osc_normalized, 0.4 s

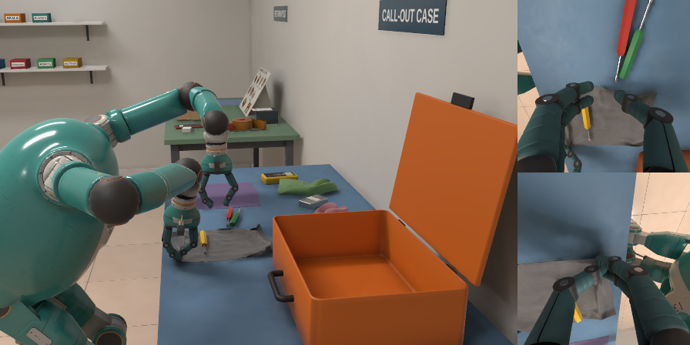R 329 -224 824, -14 20 -97, -99 0 14, 0, tips 0 -3 145, 12 -4 144, -12 4 147. L 451 0 884, 0 0 -100, 100 -9 0, 29, tips 0 23 145, 12 -22 146, -12 -22 146. Base. Camera 347 -1591 1419, 13 95 -27, 99 -14 -1

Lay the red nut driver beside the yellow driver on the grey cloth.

[0.000, 0.000, 0.000, 0.000, 0.000, 0.000, 1.00, 0.000, 0.000, 0.000, 0.000, 0.000, 0.000, 0.000, 0.000, 0.000, 0.134, 0.349, -0.064, -0.006, 0.000, -0.063, 0.55, 0.000, 0.000, 0.000, 0.000, 0.000, 0.000, 0.000, 0.000, 0.000, 0.000, 0.000, 0.000]
